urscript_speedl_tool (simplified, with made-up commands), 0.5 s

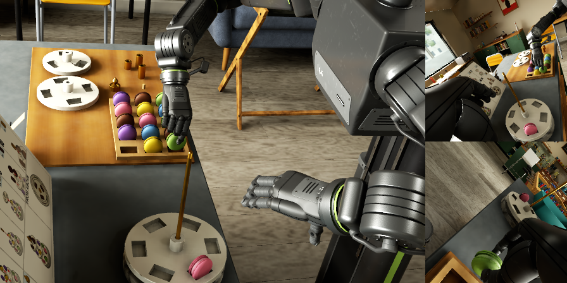R 25 726 1051, -5 100 -3, 28 -2 -96, 11, tips 13 22 105, 13 55 106, 6 37 57, -8 34 51, -17 33 46. L 175 505 575, -4 93 36, 78 25 -57, 81, tips 13 10 103, 18 -89 104, 3 -90 105, -11 -90 102, -24 -88 86. Base. Camera 804, 8 57 82, 99 -14 0

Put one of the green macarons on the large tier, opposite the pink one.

right: speedl(in_tool([-0.111, 0.247, -0.008, -0.10, -0.26, -0.37]), a=5)
right: rq_move(255)
right: set_thumb([0.000, 0.000, 0.000])
right: set_index([0.000, 0.000, 0.000])
right: set_middle([0.000, 0.000, 0.000])
right: set_ring([0.000, 0.000, -0.003])
right: set_little([-0.001, 0.002, 0.000])
left: speedl(in_tool([-0.001, 0.000, 0.000, 0.00, 0.00, 0.00]), a=5)
left: rq_move(0)
left: set_thumb([0.000, 0.000, 0.000])
left: set_index([0.000, 0.000, 0.000])
left: set_middle([0.000, 0.000, 0.000])
left: set_ring([0.000, 0.000, 0.000])
left: set_little([0.000, 0.000, 0.000])
set_base([0.000, 0.000, 0.000])
